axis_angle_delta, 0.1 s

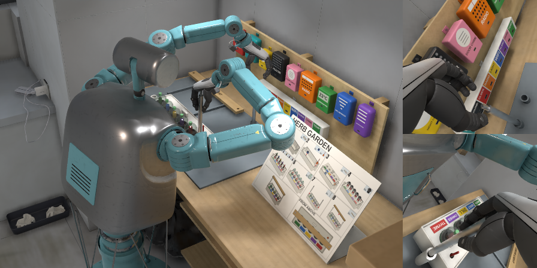R 357 -54 244, -2 4 -100, -14 99 5, 6, tips 14 37 124, 24 60 125, 6 56 124. L 678 -30 259, 0 0 -100, -71 71 0, 44, tips 15 -17 125, 24 -77 126, 6 -76 125. Base. Camera -689 -1196 1193, 56 61 -57, 74 -67 1

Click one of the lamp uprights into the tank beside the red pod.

right position: 0.0 0.0 -0.5; gripper: 0.0; thumb: 0.2 1.4 -0.5; index: -0.2 -1.2 -0.5; middle: 0.0 -0.2 -0.1
left position: 0.0 0.0 0.0; gripper: 4.4; thumb: 0.0 0.0 0.0; index: 0.0 0.0 0.0; middle: 0.0 0.0 0.0
